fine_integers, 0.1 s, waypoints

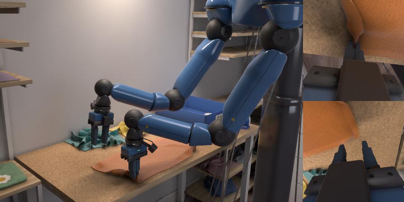R 621 -140 118, 12 7 -99, 86 50 14, 40. L 498 0 28, 0 0 -100, -86 -51 0, 5. Base. Camera 689 1087 615, -22 -94 -26, -97 23 1
62084,-14041,11795,15290,26574,1808,4001,49784,11,2782,27324,-15491,41,497,0,0,0

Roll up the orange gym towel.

62114,-14036,11783,15490,26480,1810,4001,49739,-184,2582,27356,-15438,20,0,2,-151,100
